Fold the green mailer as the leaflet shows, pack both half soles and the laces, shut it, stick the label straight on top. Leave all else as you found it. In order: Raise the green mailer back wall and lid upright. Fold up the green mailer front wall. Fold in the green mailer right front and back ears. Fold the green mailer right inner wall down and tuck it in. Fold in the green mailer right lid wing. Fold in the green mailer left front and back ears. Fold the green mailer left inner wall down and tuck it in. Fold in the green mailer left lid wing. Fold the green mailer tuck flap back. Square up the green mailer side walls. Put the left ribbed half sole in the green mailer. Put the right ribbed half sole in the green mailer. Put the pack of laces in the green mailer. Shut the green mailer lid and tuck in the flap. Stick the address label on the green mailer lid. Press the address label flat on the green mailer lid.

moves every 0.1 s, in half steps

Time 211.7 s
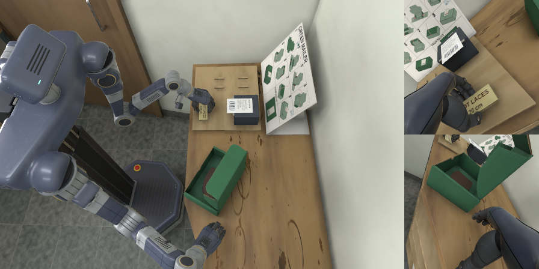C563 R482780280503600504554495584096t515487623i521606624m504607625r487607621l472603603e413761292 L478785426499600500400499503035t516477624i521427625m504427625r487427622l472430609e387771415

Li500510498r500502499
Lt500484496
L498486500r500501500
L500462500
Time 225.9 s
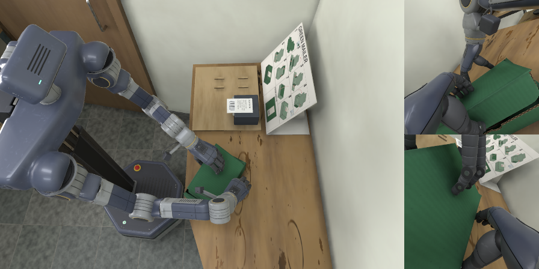C563 R509780323503600504554495584096t515487623i521606624m504607625r487607621l472603603e425756304 L486763345516598490416519551064t515495625i521416625m504415625r488417622l473417610e424764418

L507504495500500502500t500493500m500502500l499501499
L502512498498500496500t500492500m500502500r500503500l500502500
L492518503492500487500t500491500i500502500m500503500r500503500l500502500
L485520508490500485500l500502500
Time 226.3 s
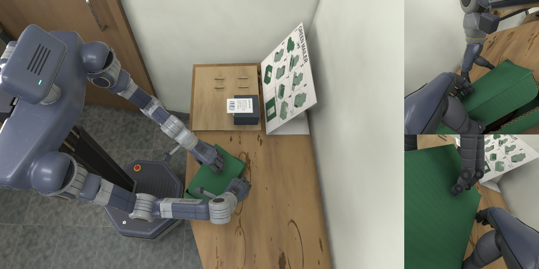C563 R509780323503600504555495584096t515487623i521606624m504607625r487607621l472603603e425756304 L487765345520597488417524550060t515493625i521418625m504416625r488421622l473419609e420766419

L483518510493500489500
L489512507497500494500i500503500m500504500
Ri499500500 L494506503500500498500t500495500
hold
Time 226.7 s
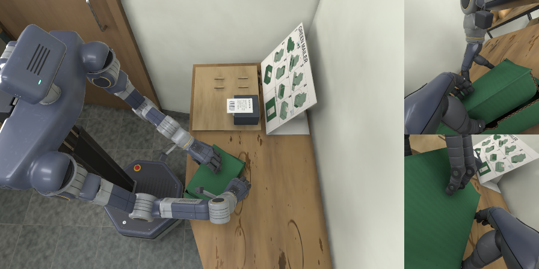C563 R509780323503600504554495584096t515487623i522606624m504607625r487607621l472603603e425756304 L485767346526595484419531549059t515491625i521418625m504416625r488421622l473420609e412769420

hold
L500504500503500506500t500496500i500503500m500503500
L502504498505500509500t500499500i500501500m500501500r500501500
L504504498508498515500t500501500i500499500m500499500r500499500l500499500
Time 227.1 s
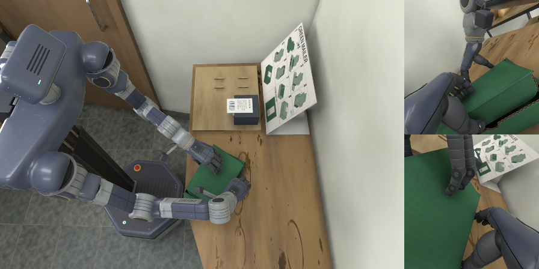C563 R509780323503600504554495584096t515487623i521606624m504607625r487607621l472603603e425756304 L485767346524596486418528550060t515492625i521418625m504416625r488422622l473420609e414768420

L504506498510498519500
L504508498513500521500t500499500i500497500m500497500r500497500l500497500
L502508498513500523500t500499500i500496500m500497500r500496500l500496500e555474491
L494512503513500523500t500504500i500489500m500492500r500487500l500490500
